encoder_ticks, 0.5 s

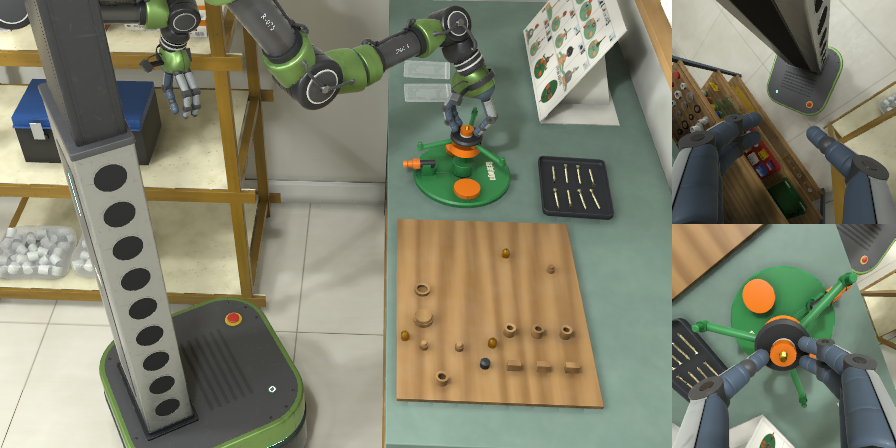R joints -9 23 70 -37 -77 -111, 633 -197 988, -1 0 -100, -55 84 1, 32, tips 0 -25 146, 12 24 147, -12 24 147. L joints -6 -49 128 -15 -95 -74, 116 189 961, -9 -39 -92, -24 90 -36, 49, tips 0 34 146, 12 -32 146, -12 -33 147. Torso joints 825. Base. Camera -291 -1390 2118, 33 64 -69, 89 -46 -1
1945,2305,2844,1631,1169,787,32,0,-25,146,12,24,147,-12,24,147,1975,1496,3505,1881,970,1211,49,0,34,146,12,-32,146,-12,-33,147,825,0,0,2048

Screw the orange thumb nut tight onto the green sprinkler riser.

1970,2254,2919,1751,1321,488,16,0,-18,146,12,15,147,-12,15,147,1976,1497,3505,1881,970,1211,50,0,34,146,12,-33,146,-12,-33,147,825,0,0,2048
